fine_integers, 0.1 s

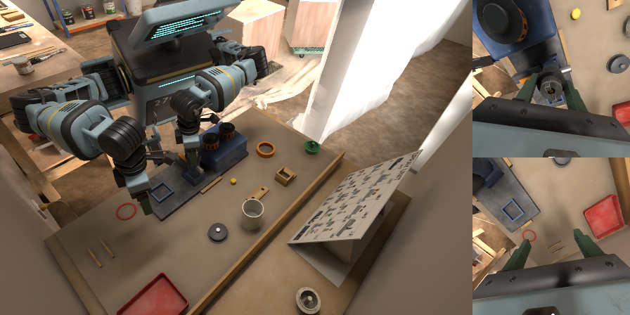R 577 -317 235, 0 0 -100, 99 -16 0, 85. L 457 -112 160, 1 1 -100, 93 -38 1, 52. Base. Camera 1027 -373 835, -53 42 -74, 57 82 5
57686,-31671,23499,23946,20300,58,8539,45703,-11217,16021,-26070,-17525,-185,5169,0,0,0

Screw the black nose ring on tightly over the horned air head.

57681,-31673,23451,23947,20302,50,8539,45712,-11208,16009,-28822,-12540,-177,4409,-5,0,0
